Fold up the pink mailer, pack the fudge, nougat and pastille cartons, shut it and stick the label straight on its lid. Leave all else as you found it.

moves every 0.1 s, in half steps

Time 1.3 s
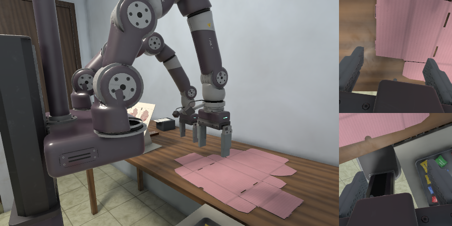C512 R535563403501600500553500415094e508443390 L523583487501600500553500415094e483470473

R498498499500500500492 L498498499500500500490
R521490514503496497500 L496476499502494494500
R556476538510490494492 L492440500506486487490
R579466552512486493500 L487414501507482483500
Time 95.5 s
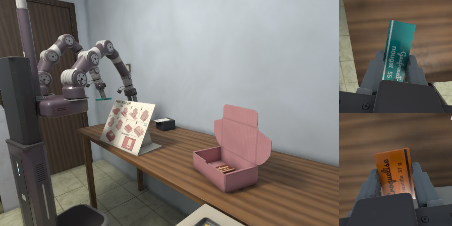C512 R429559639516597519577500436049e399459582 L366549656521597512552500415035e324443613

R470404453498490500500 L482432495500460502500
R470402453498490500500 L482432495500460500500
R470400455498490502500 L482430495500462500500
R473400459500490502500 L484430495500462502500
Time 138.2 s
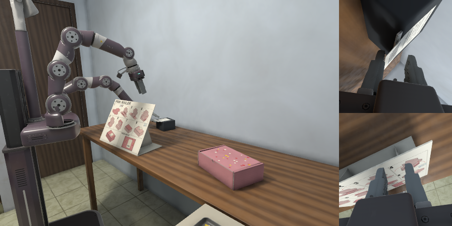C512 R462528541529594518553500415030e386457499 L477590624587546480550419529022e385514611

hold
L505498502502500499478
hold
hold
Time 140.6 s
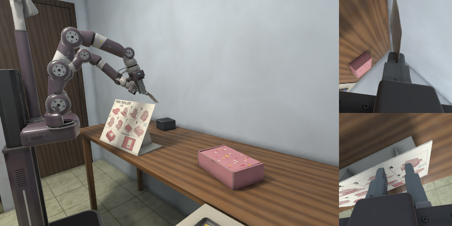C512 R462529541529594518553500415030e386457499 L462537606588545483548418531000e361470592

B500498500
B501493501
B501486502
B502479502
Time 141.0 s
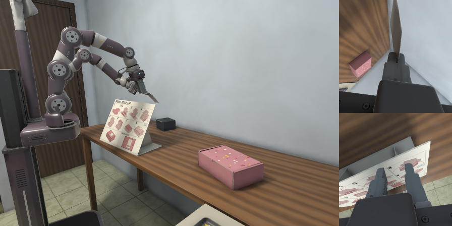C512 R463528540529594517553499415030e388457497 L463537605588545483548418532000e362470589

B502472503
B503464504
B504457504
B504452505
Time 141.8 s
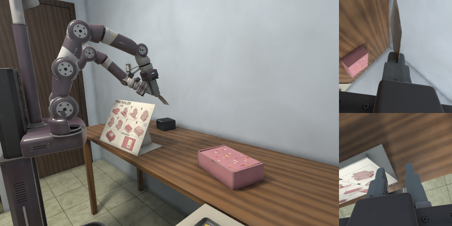C512 R485528511528594518555500417030e411457467 L483537576588545486547418533000e382470558

B506431508
B506429508
B507428507
B507427507
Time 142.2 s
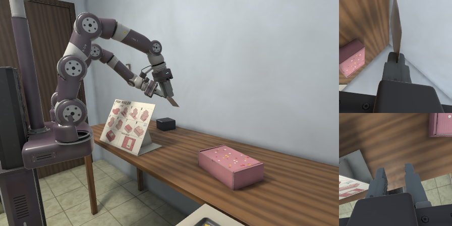C512 R502528489528594519557500418030e429457444 L498537554588545488546418534000e399470534

B506427508
B506428508
B506430507
B506432507
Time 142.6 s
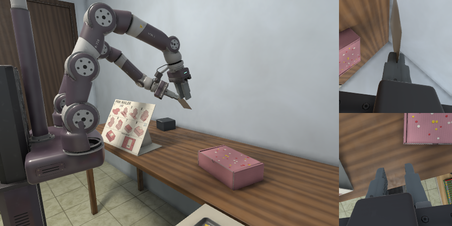C512 R520528467527594520559500419030e448457420 L515537532589545490546418535000e416470510

B506435507
B506439507
B505443506
B504448505
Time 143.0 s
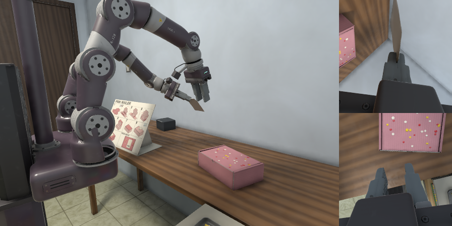C512 R537529449527594520560500420030e465457401 L530537514589545492545418536000e431470490

B504454505
B504461504
B503467503
B502474503
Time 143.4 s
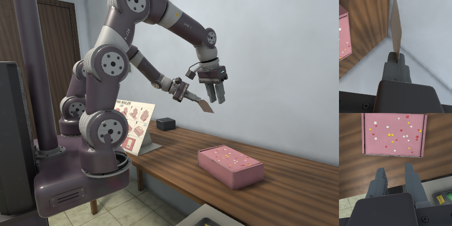C512 R547529437527594521561500421030e476457388 L540537502589545493545418536000e441470477

B501481503
B501489501
hold
hold
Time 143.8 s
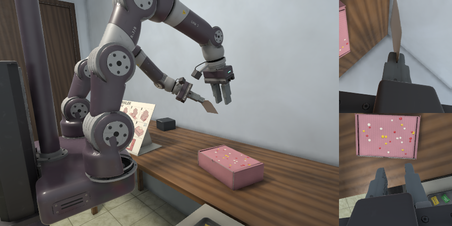C512 R551529433527594521562500421030e480457384 L543537498589545493544418536000e444470473

R501502502500498500493 L498502496
R518528492504486498500 L509520464500506500500
R541558485508472499487 L523538430500510500500
R549574484510466498500 L532550415500512500500
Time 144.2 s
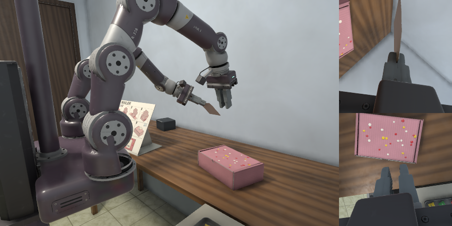C512 R554535433524593526569502428015e484459385 L545541492589545490546418535000e447472471

R549574488509466496494 L531552413500514500500
R544574490509466496500 L525550416500514500500
R539572495509464496492 L523548416500512500500
R537574495511464495500 L525550416500512500500
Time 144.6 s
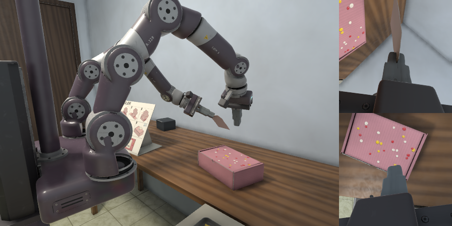C512 R565551431518591537586504448000e498466386 L552553474587546482549418530000e455478467

R538574497511466495500 L525550416499514498500
R538574497509466496500 L526550417499514498500
R538574497509466496500 L524552423500512500500
R536574498509466496500 L514552446500508500500
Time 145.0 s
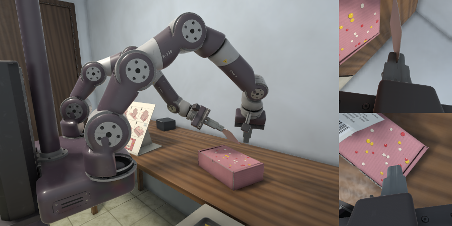C512 R573567430509588547596506472000e513478386 L558564456585545474552418526000e464486461

R532568498509468496500 L504548472
R519542499506480498500 L499528492499502498500
R504514500
hold
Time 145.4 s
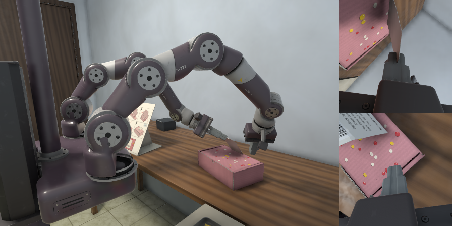C512 R578577430502586551599505487000e522488386 L559571452585545472552418525000e467491460

R496496500
hold
hold
R500498500
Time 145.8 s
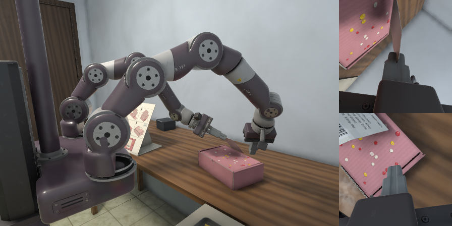C512 R578577430502586551599505487000e521488386 L559571452585545472552418525000e467491460

R500498500
hold
L497498499
hold
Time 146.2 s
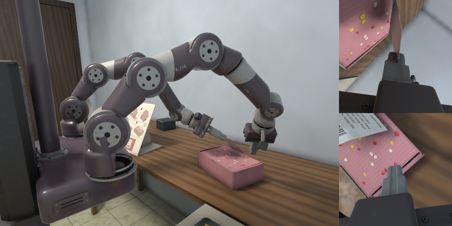C512 R578577429502586551599505487000e522488386 L559571452585545472552418525000e467491460

hold
L494510500
L490524498
L485534495
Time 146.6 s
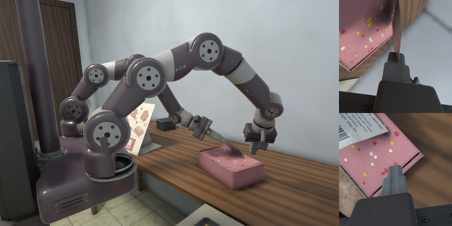C512 R578577429502586551599505487000e522488386 L558575452585545472552418525000e468493460

R494500507 L479536491
R480510535 L476540490
R464522565 L479542491
R457528583 L485540495
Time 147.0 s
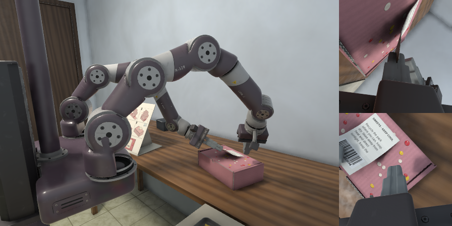C512 R574580439502586551599505487000e521488390 L554584450585545472552418525000e470497460

R456530581 L488532498
R462532564 L493518499
R472534542
R483534522
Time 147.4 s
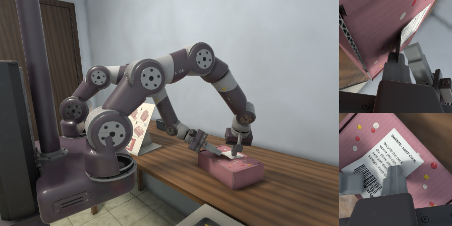C512 R567588451502586551599505487000e519492398 L553587450585545472552418525000e471501460

R492528508 L497496499500500500514
R498514501 L497494499
R497512499 L499486498500500500528
L501484502
